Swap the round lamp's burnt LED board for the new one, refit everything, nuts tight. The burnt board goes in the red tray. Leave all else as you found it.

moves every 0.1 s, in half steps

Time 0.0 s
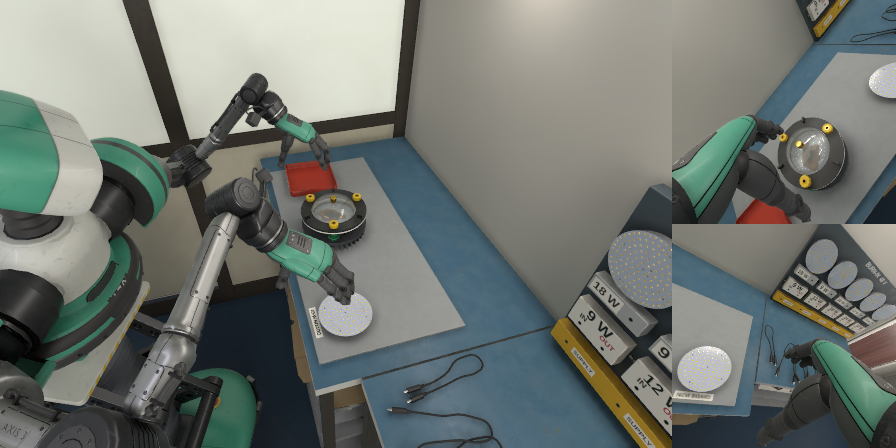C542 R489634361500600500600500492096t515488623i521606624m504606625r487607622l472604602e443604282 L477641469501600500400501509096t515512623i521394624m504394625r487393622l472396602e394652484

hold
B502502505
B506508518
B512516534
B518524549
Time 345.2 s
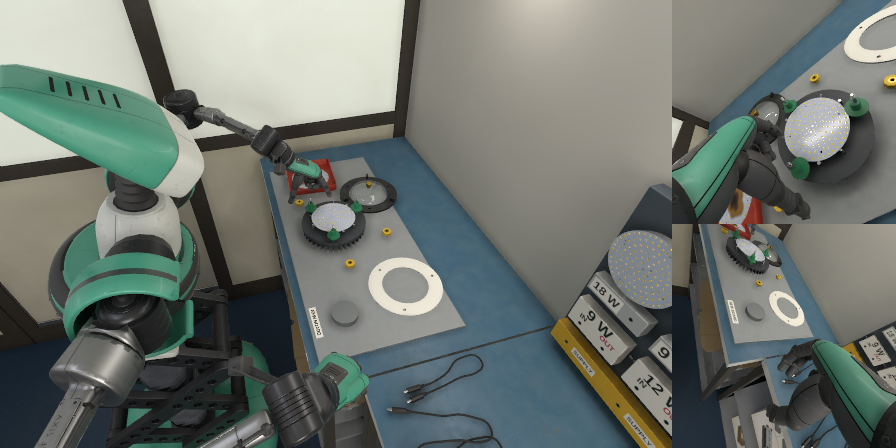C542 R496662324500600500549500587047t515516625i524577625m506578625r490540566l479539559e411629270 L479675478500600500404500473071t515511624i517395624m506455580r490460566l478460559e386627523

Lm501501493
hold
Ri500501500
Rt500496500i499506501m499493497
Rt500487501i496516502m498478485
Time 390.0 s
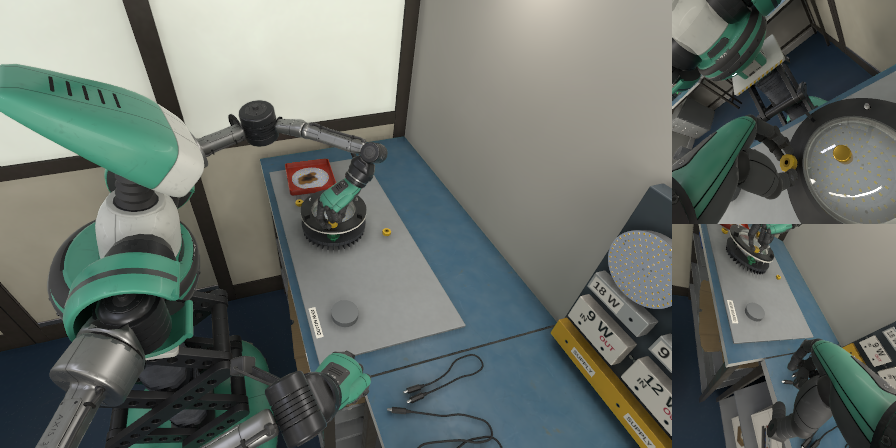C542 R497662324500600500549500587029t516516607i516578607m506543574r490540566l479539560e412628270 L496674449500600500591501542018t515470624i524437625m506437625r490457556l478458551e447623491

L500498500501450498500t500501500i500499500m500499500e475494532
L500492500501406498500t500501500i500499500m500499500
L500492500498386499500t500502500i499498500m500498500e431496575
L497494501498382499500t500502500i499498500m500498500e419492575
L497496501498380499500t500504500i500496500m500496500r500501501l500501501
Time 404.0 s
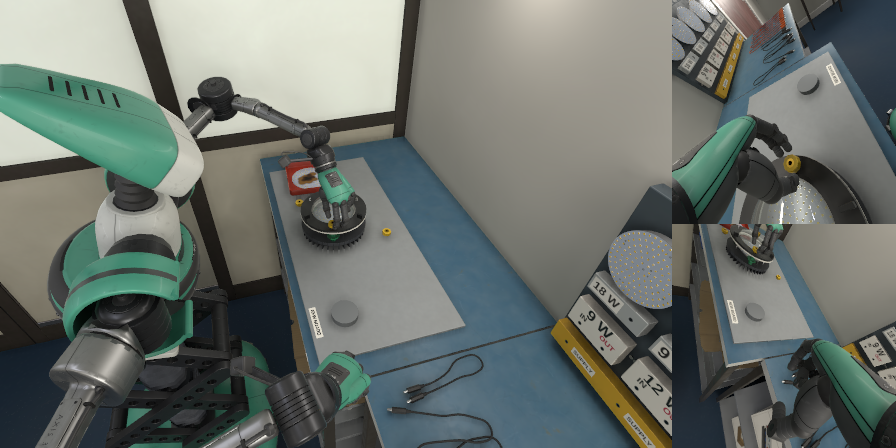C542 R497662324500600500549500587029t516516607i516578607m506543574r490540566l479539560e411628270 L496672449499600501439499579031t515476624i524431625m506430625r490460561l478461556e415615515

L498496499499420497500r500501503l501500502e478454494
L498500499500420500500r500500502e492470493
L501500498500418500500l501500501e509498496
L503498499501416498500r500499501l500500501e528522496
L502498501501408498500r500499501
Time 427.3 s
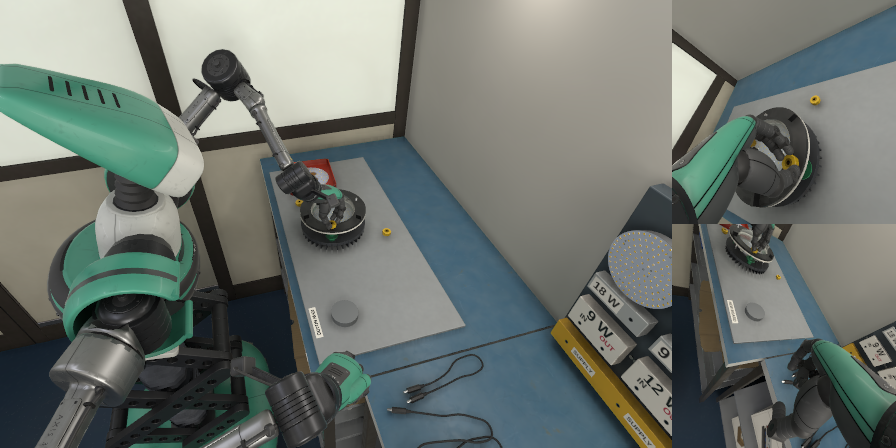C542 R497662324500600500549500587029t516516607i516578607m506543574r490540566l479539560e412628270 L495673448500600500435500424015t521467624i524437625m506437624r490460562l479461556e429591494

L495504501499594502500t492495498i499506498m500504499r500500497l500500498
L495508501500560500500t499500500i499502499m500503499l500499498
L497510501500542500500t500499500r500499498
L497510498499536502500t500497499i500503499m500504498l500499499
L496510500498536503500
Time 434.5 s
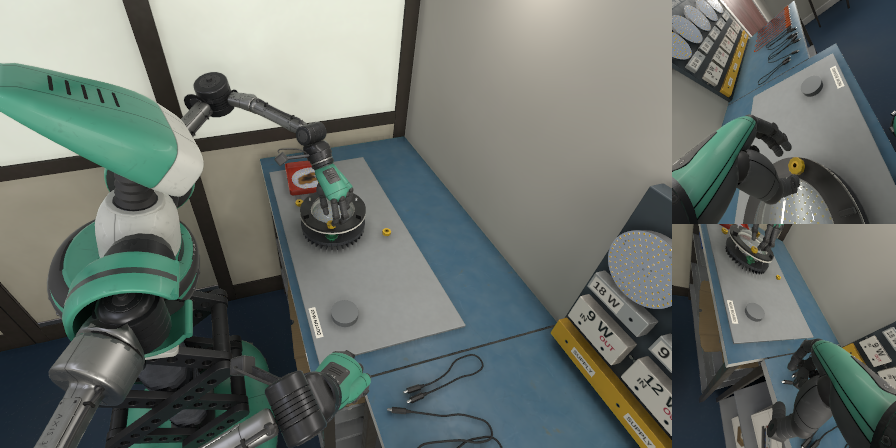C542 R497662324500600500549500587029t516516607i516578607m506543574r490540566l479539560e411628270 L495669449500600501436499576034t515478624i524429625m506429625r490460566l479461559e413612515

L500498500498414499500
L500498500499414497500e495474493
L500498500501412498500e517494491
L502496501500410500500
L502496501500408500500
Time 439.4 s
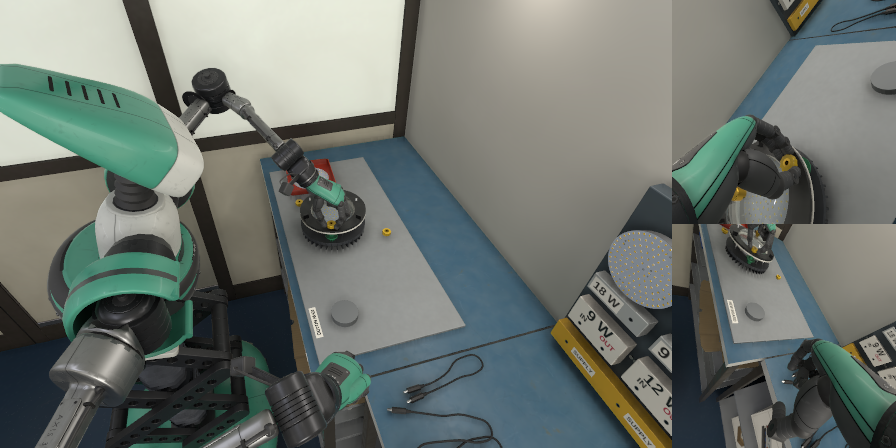C542 R497662324500600500549500587029t516516607i516578607m506543574r490540566l479539560e411628270 L495674448500600500401500515019t521470624i525436625m506436625r490458556l478459551e414610514

Lt499503500i500498500m500498500
Lt498507500i499493500m500493500r500500502l500501501
Lt496508501i499491500m501493500l500501504
Lt496505501i499494500r500501506l500501503
Lt496503500r500501504l501501505
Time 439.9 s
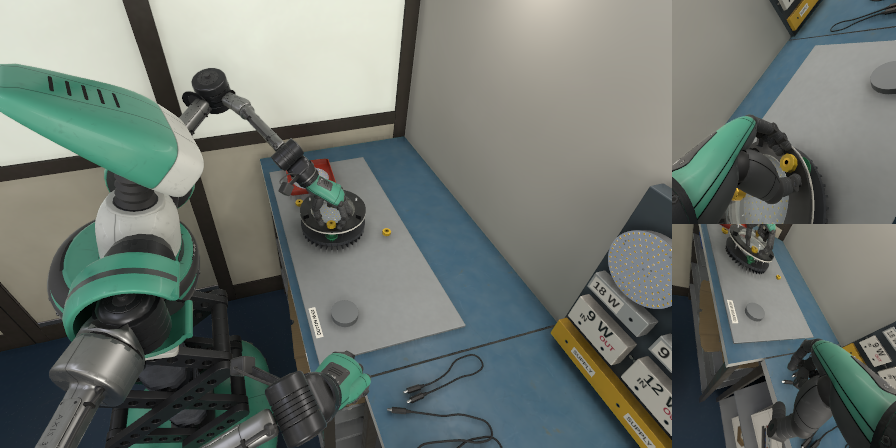C542 R497662324500600500549500587029t516516607i516578607m506543574r490540566l479539560e412628270 L495674448500600500401500515035t518478624i524428625m506428625r490459559l478460554e413610514

L500492500
L500472500r500500502l500499503
L504454500500498500500r500500502l500500502
L522452506500492500500r500500502l501501502
L548460514500486500500r500500502l501501502e523476481
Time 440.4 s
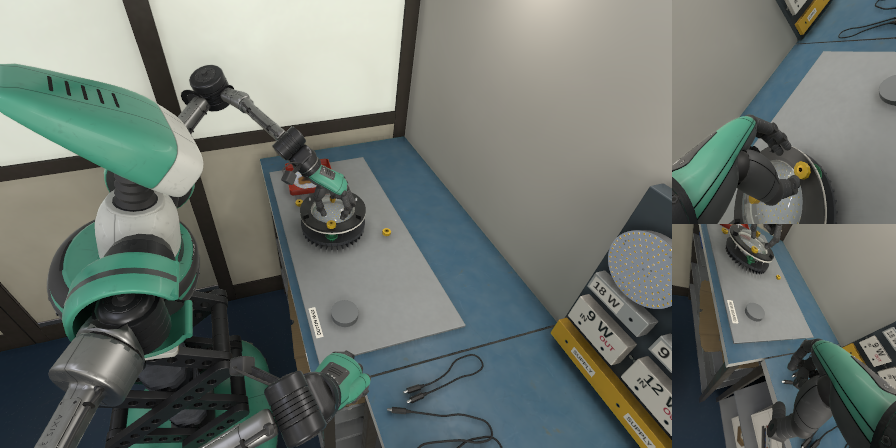C542 R497662324500600500549500587029t516516607i516578607m506543574r490540566l479539560e411628270 L498665449500600500401500511036t515479624i523428625m506428625r490460564l479461559e413608514

L577478522500478500500r500500502e542476471
L598492530500472500500r500500502e559484463
L608500533500468500500e567492456
L608504533500466500500e569500453
L601510529501468498500e565506452
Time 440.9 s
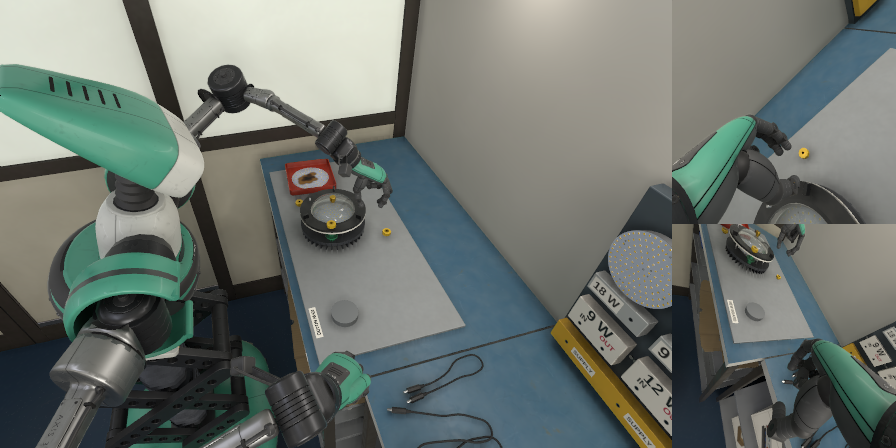C542 R497662324500600500549500587029t516516607i516578607m506543574r490540566l479539560e412628270 L522664457499600499401499487036t515479624i523428625m506428625r490460566l479461560e429604503

L585520524501472498500e560510452
L554542518501482498500
L527558509
L509566505
L501566503
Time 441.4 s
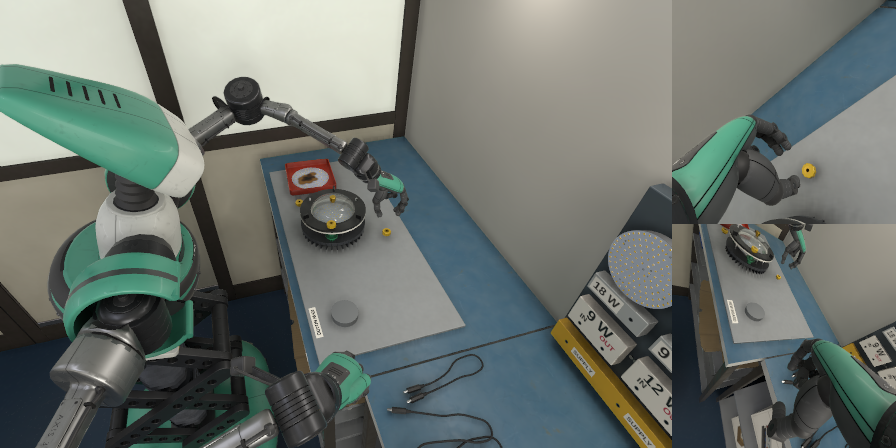C542 R497662324500600500549500587029t516516607i516578607m506543574r490540566l479539560e412628270 L535675460499600500404499474036t515479624i523428625m506427625r490460566l479461560e439610497

L500562500e512518495
L500550500e509516496
L500528500e505512499
hold
hold
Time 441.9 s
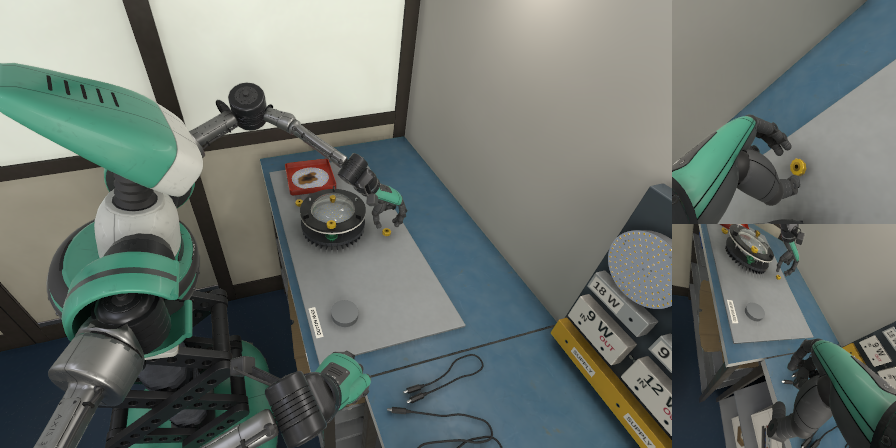C542 R497662324500600500549500587029t516516607i516578607m506543574r490540566l479539560e411628270 L535686460500600500403500474036t515479624i523428625m506427625r490460566l479461560e441614496

hold
L500514500
L500530500
L499536502
L499530502
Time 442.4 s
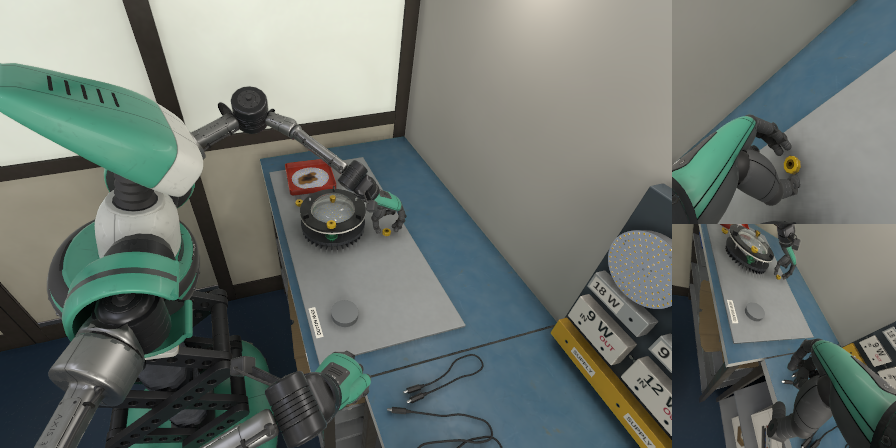C542 R497662324500600500549500587029t516516607i516578607m506543574r490540566l479539560e411628270 L535691461500600500404500474036t515479624i523428625m506427625r490460566l479461560e442616496

L498518499
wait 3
L500500500
Lt500498500i500503500m500503500
Lt500496500i500505500m500505500
Li500505500m500505500
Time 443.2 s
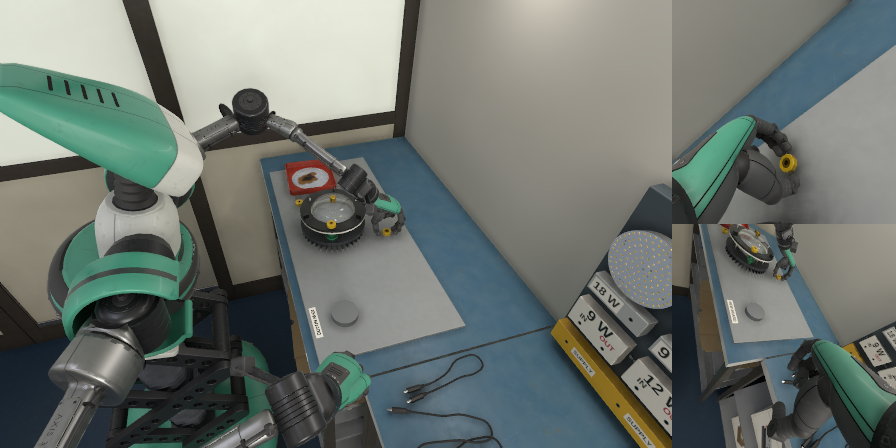C542 R497662324500600500549500587029t516516607i516578607m506543574r490540566l479539560e411628270 L535694461500600500404500474032t516477624i523430625m506430625r490460566l479461560e442617496

Lt499497500i500505500m500505500
Lt499497500i500505500m500505500
Lt500497500i500505500m500505500
Lt500497500i500505500m500505500
Lt500496500i500505500m500505500
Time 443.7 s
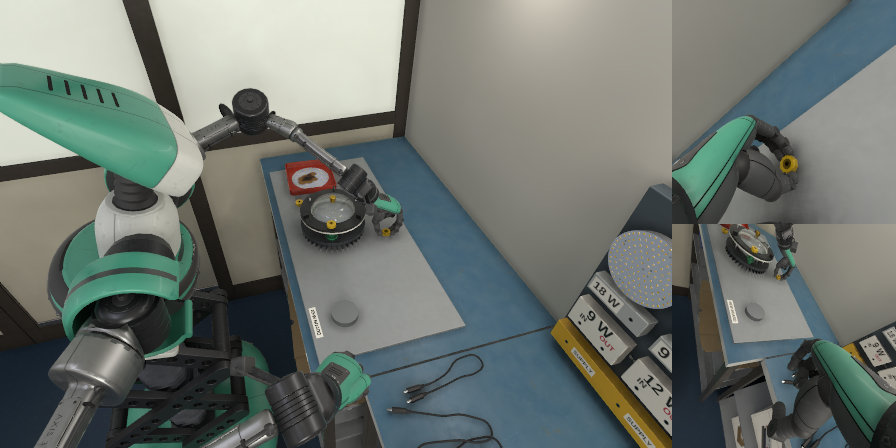C542 R497662324500600500549500587029t516516607i516578607m506543574r490540566l479539560e411628270 L535694460500600500403500474021t515473624i524438626m506437626r490460566l479461560e442617496

Lt500501500i500501500m500501500
Lt501494499i500502499m500502499r500500499l500500499
Lt501488497i499504498m500505497r500500497l500500497
Lt502484496i499506498m499507497l501500497
L500494500t501486496r500500497
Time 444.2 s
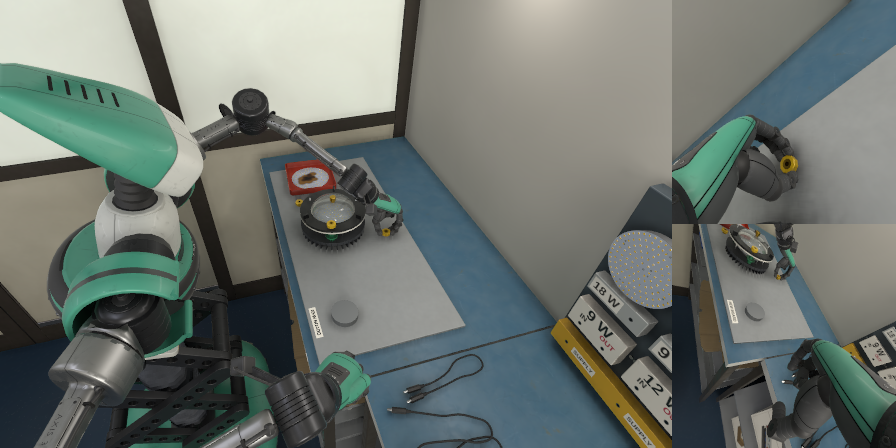C542 R497662324500600500549500587029t516516607i516578607m506543574r490540566l479539560e411628270 L535694461500600500404500474018t515472624i524439625m507439625r490460564l479461558e442617496

L500474500t501486496i499508498m499507497r500500497l501499497
L500452500e494472499
L500438500r500500497l500500498e491468499
L498432499r500499497l500500498
L499426502
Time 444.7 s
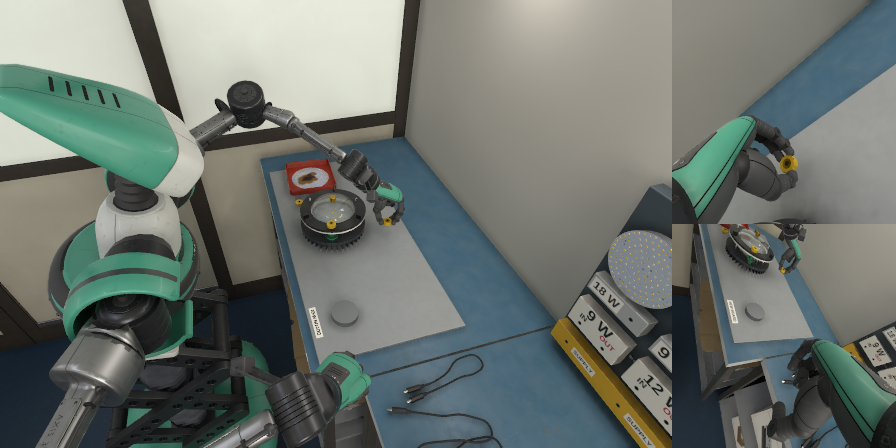C542 R497662324500600500549500587029t516516607i516578607m506543574r490540566l479539560e411628270 L535681460500600500403500474017t515471624i524439626m506439625r490460559l479460554e440611496

L499430502r500499498l500499498
L499430502
L496434502500496500500e489468496
L489450507500476500500r500499498l500499499e493470492
L481470512500452500500e504474481
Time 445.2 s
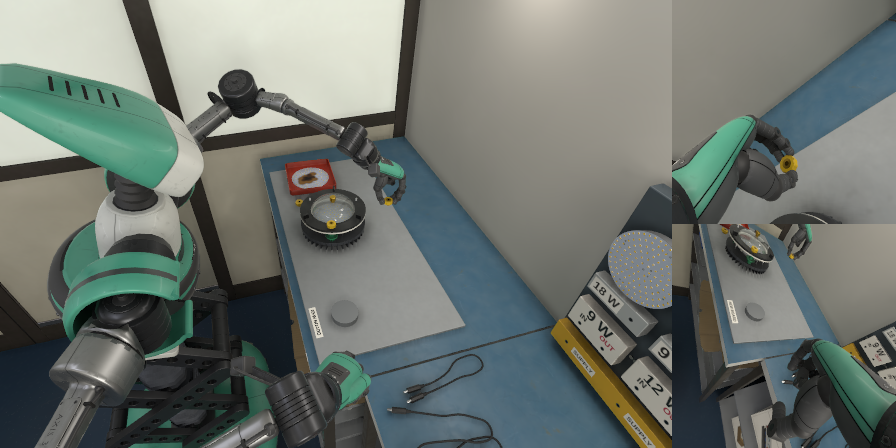C542 R497662324500600500549500587029t516516607i516578607m506543574r490540566l479539560e411628270 L534664461500600500406500467017t515471624i524439626m506439625r490459557l478459552e437604496

L477486516500432500500e512476472
L472496521502422501500e516480468
L468498523503416499500e520486465
L466498522501414498500e522488462
L465502524500416500500
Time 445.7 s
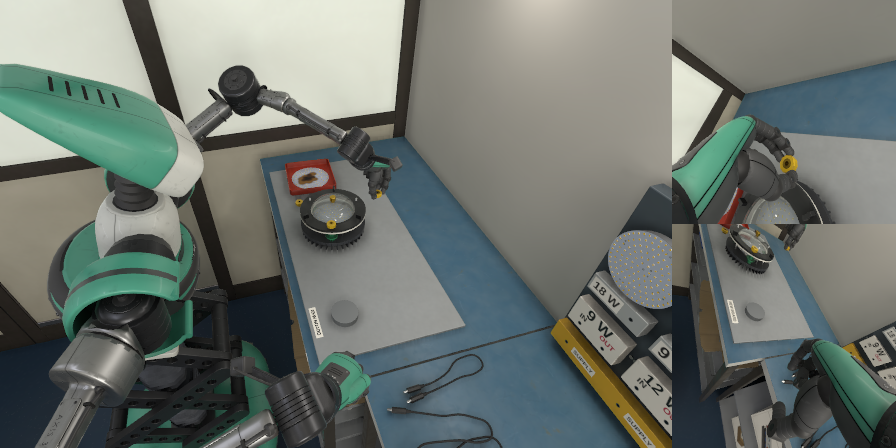C542 R497662324500600500549500587029t516516607i516578607m506543574r490540566l479539560e412628270 L526663467501600499450500413017t515471624i524439626m506439625r490458556l478458551e441600488

L468498523502416501500
L466502522502414501500
L466500522500414500500e525510468
L465502524500416500500
L468500523502416501500
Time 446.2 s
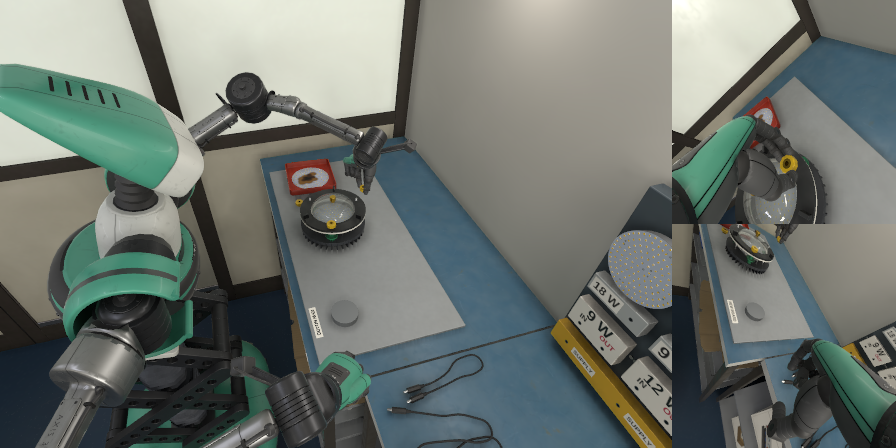C542 R497662324500600500549500587029t516516607i516578607m506543574r490540566l479539560e412628270 L517662473501600500526499403017t515471624i524439626m506439625r490458556l478458551e446602481

L473506519501420503500
L478512515499430502500
L484528512500458500500e506520501
L488538509500484500500e501510505
L493526505e499506506
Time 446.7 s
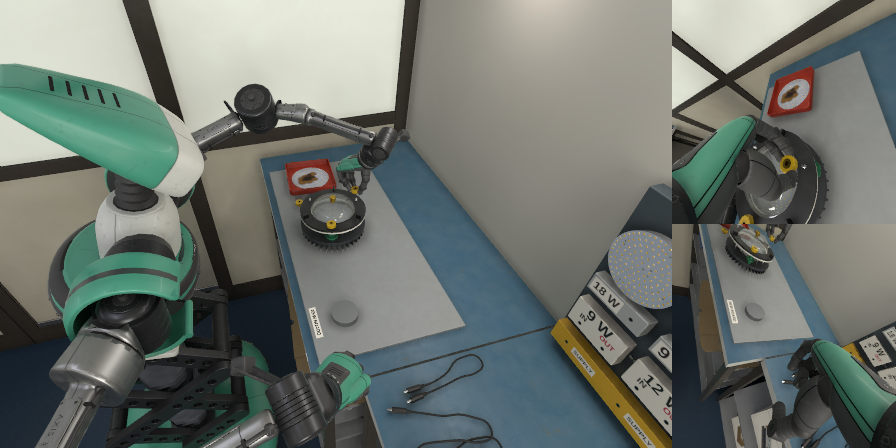C542 R497662324500600500549500587029t516516607i516578607m506543574r490540566l479539560e411628270 L512668477500600500569500428017t515471624i524439626m506439625r490458556l478458551e449608480

L497510501
hold
hold
Lt500487497i498508497m501507498r499499500
L503502502
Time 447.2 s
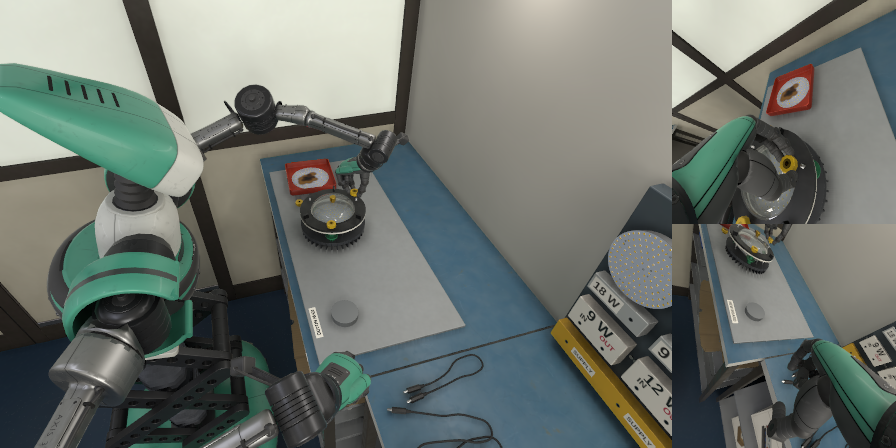C542 R497662324500600500549500587029t516516607i516578607m506543574r490540566l479539560e411628270 L512669477500600500569500428017t515471624i524439626m506439625r490458556l478458551e449608481

L505504503
L505506503
L505506503
L505506503t502485496m499506497
L503508502
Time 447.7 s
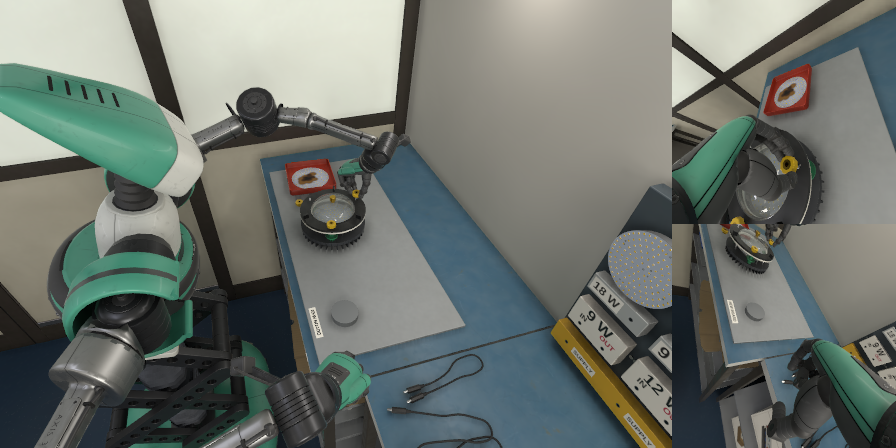C542 R497662324500600500549500587029t516516607i516578607m506543574r490540566l479539560e411628270 L513671478500600500569500428018t514472624i523440625m507439626r490457556l478458551e450610480

L502508501
L499508502
L499508502
L500510500
hold
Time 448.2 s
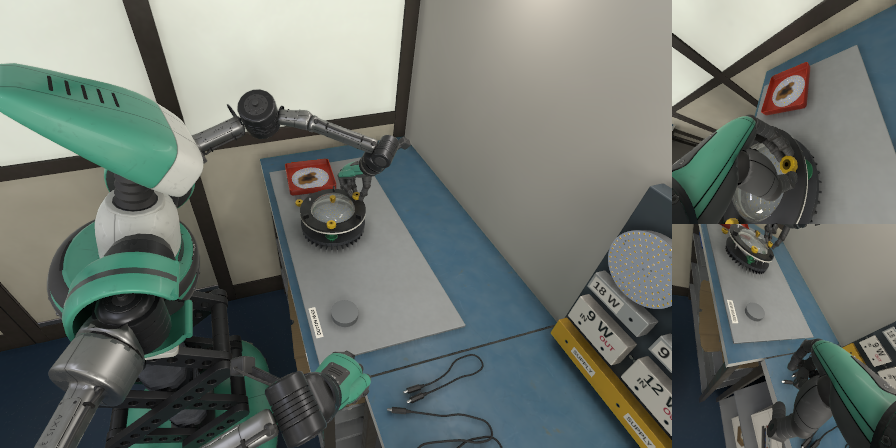C542 R497662324500600500549500587029t516516607i516578607m506543574r490540566l479539560e411628270 L513673478500600500569500428018t514472624i523440625m506439625r490457556l478458551e451611480

hold
hold
L501500498500546500500
Re500502500 L502500497500592500500e464460542
L500498496500610500500
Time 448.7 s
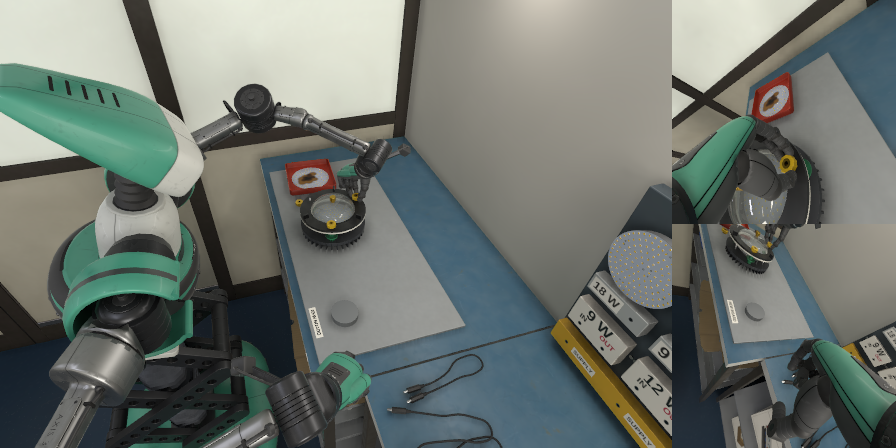C542 R497662324500600500549500587029t516516607i516578607m506543574r490540566l479539560e412628270 L513674478500600500542500409017t514471624i523439625m506438626r490457556l478458551e447607484

L499498497500612500500e442462559
L499498497499612502500
L497500498499610502500
L497500498499610502500e424500571
L495500497499612502500
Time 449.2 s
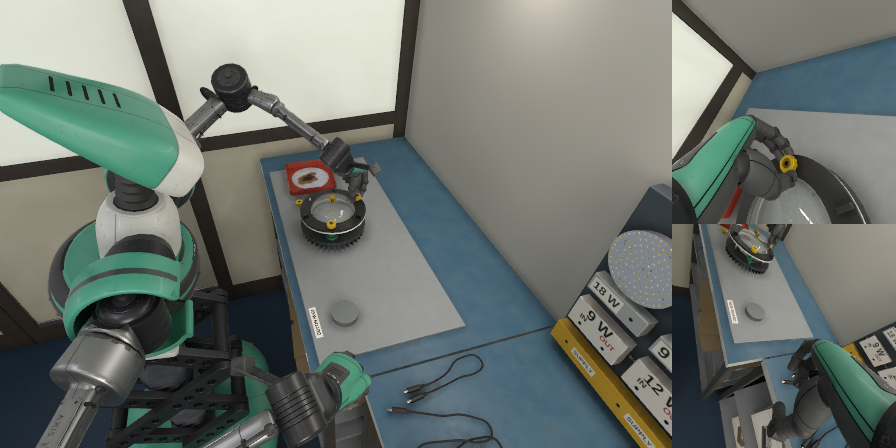C542 R497662324500600500549500587029t516516607i516578607m506543574r490540566l479539560e412628270 L513674478500600500453500412017t514471624i523439625m506438626r490457556l478458551e430602501

L495500497497612501500e417542574
L494502499497610501500
L495502501498602499500t501489497i499510497m500510497
L496502500498594499500e459528527
L496504500499588502500
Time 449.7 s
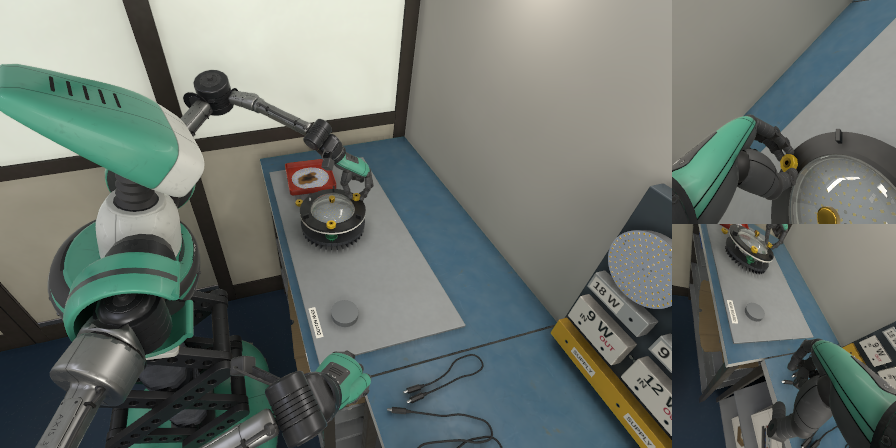C542 R497662324500600500549500587029t516516607i516578607m506543574r490540566l479539560e411628270 L513673478500600500400500500017t516470624i524438626m506437626r490457556l478458551e413612515

L496504500499584502500
L496502500497582501500e504552509
L496502502497586501500e520570505
L496502502498594503500
L496502502498600503500
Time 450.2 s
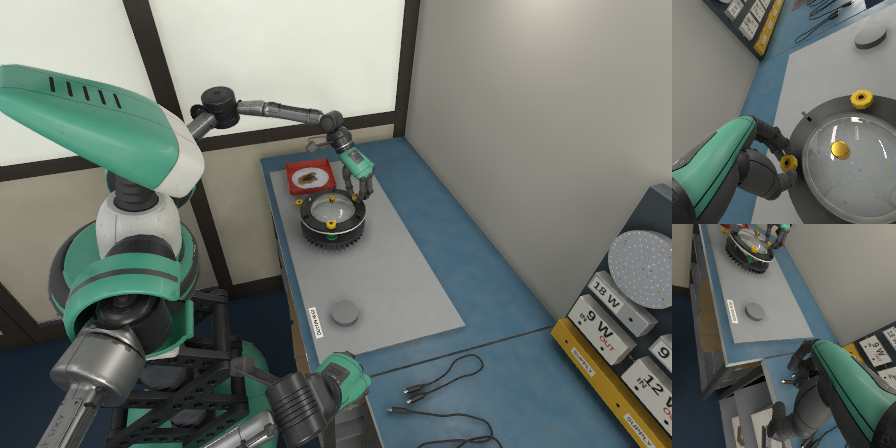C542 R497662324500600500549500587029t516516607i516578607m506543574r490540566l479539560e411628270 L513674478500600501430499572017t515471624i524439625m507438626r490457556l478458551e417624516

L498502503498606503500
L498502503498610503500
L498502503498612503500
L498500503499612502500e599494410
L499498502501610503500
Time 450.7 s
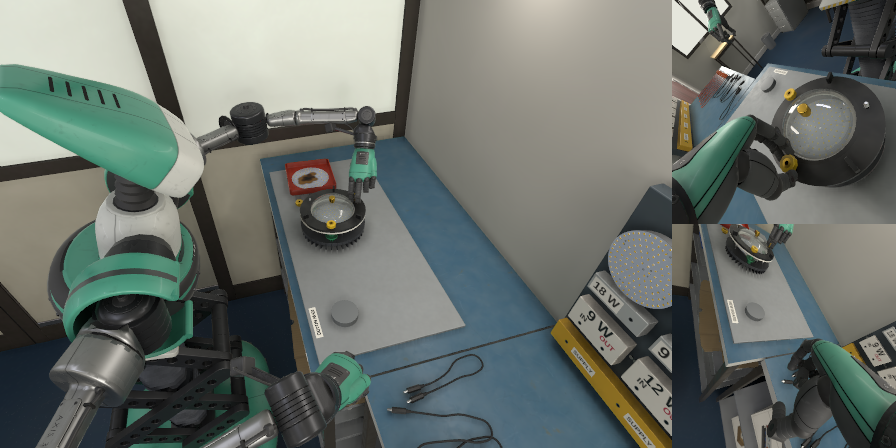C542 R497662324500600500549500587029t516516607i516578607m506543574r490540566l479539560e411628270 L513674478501600500514500599017t515471624i524439625m507438626r490457556l478458551e440628500

L499496502501586503500
L497496501500542504500
L497496501501512503500
hold
hold
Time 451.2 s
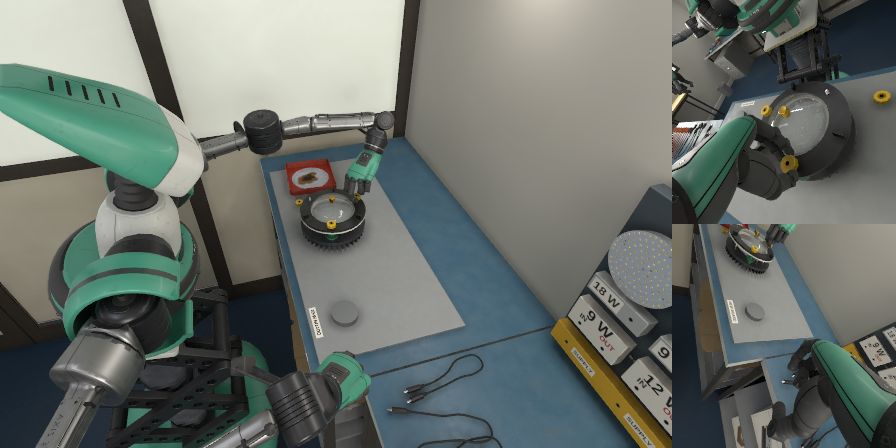C542 R497662324500600500549500587029t516516607i516578607m506543574r490540566l479539560e412628270 L513674478500600500560500580017t516471624i524439625m507439626r490457556l478458551e450627487

L499498502t500493498i499504499m500504498
L499500502500490500500t501500500i500499500m500501500
L499496502500450500500t500501500m500499500e463494555
L499492502501408498500t500502500i500498500m500499500
L499492502501384498500t500502500i500497500m500498500
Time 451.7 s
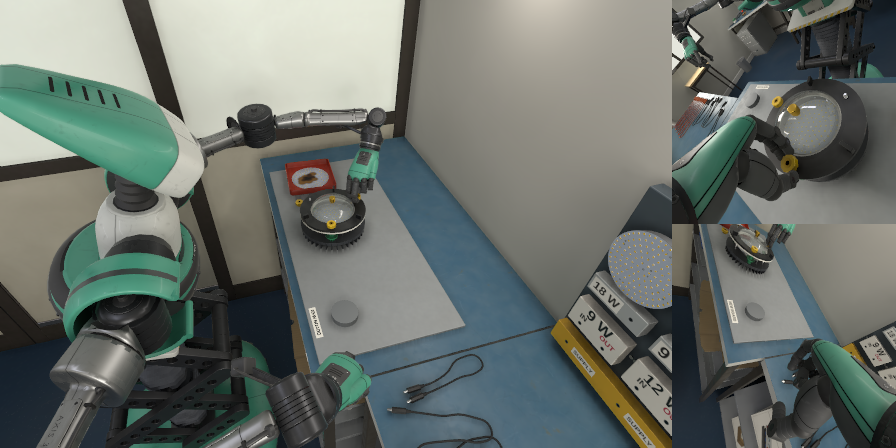C542 R497662324500600500549500587029t516516607i516578607m506543574r490540566l479539560e412628270 L513673478500600501538500592020t516472624i525438626m507436627r490457556l478458551e442627498

L499492502498378499500t500503500i500497500m500498499e394492593
L500494500498378499500t500505500i499493499m500493498r500501502l501502502e394484575
L498498499499382497500t500502500i499493499r500502506l501502503
L499498497499392497500i499496500r500500505l500502506e423470536
L499498497499404497500t499500500i500500501m499500500r500500503
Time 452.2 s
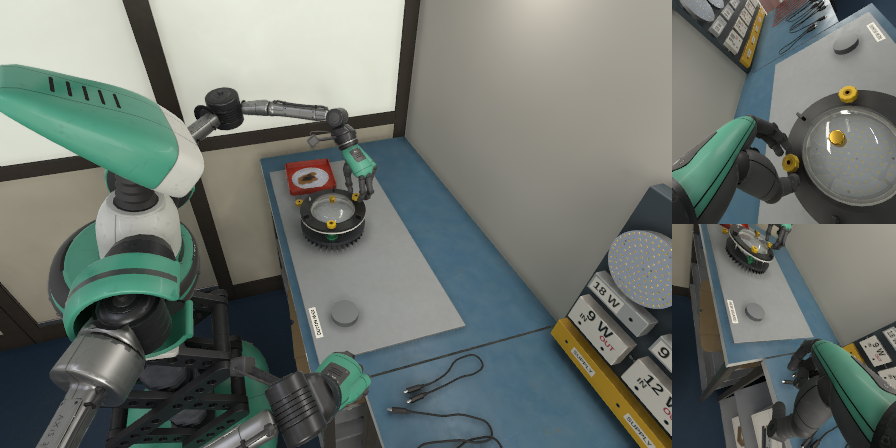C542 R497662324500600500549500587029t516516607i516578607m506543574r490540566l479539560e412628270 L513672478499600501429499570033t516476624i524429625m507428625r490459561l478461555e417622516

L498498499499410497500r500500502l500500503
L500500500499412497500i500501500m500502500r500500502l501500502
L500498500499412497500r500500502l501500502e494470494
L501498498500408500500r500500502e516484493
L501496498500400500500
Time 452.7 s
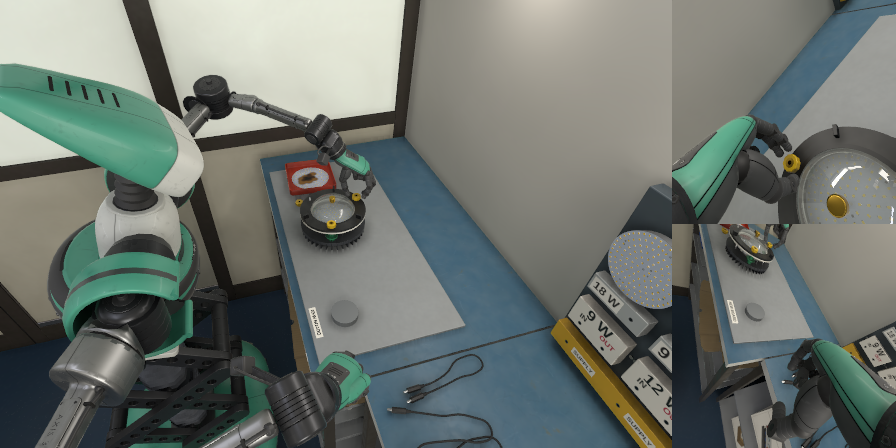C542 R497662324500600500549500587029t516516607i516578607m506543574r490540566l479539560e412628270 L513672478500600500400500504031t515477624i524430626m506430625r490459564l479461559e413616516

L502498501500392500500t501500500r500501501
L503498499503386499500r500501501
L501498498503382499500
L501498498502380501500r500500501e589482431
L500498500502380501500r500500501e588486421
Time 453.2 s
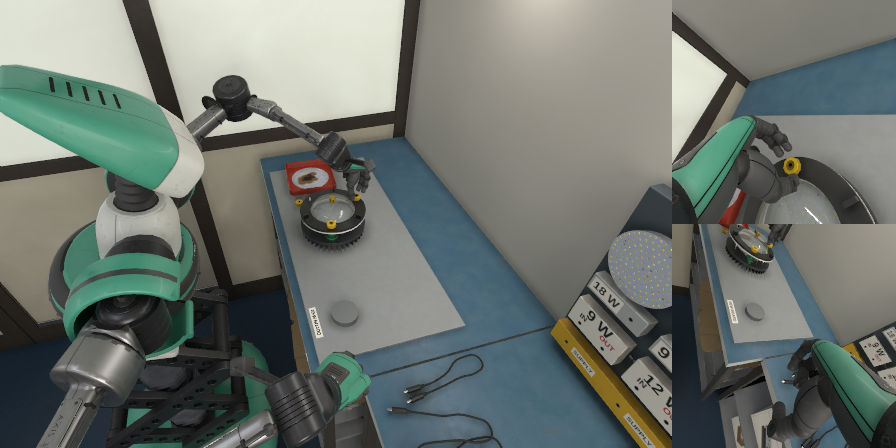C542 R497662324500600500549500587029t516516607i516578607m506543574r490540566l479539560e412628270 L513672478501600499445500417031t515476624i524430626m506430625r490460565l479461559e432612504

L498500499502380501500e580494419
L497502498501380503500e571494414
L499504497501380503500e565496408
L501504498500380500500e555514418
L499508497500380500500e549530424
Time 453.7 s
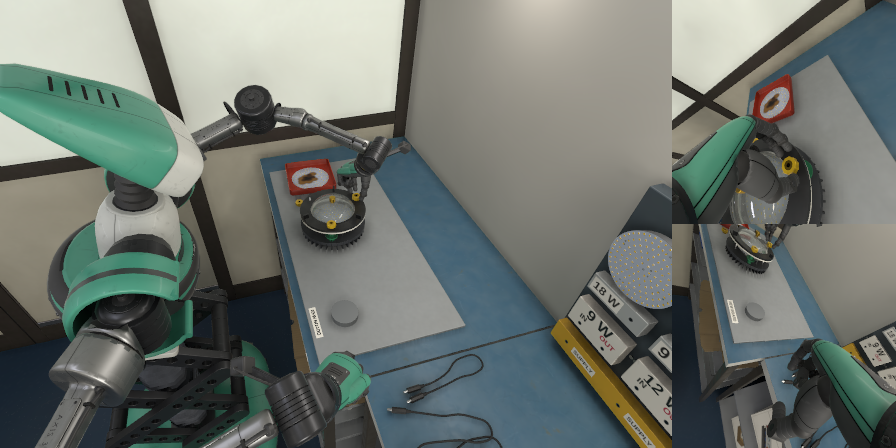C542 R497662324500600500549500587029t516516607i516578607m506543574r490540566l479539560e412628270 L514672478500600500560500420031t515476624i524430626m506430625r490460566l479461559e449611482

L498506499500400500500e535518432
L500500500500446500500
hold
L498500499
hold
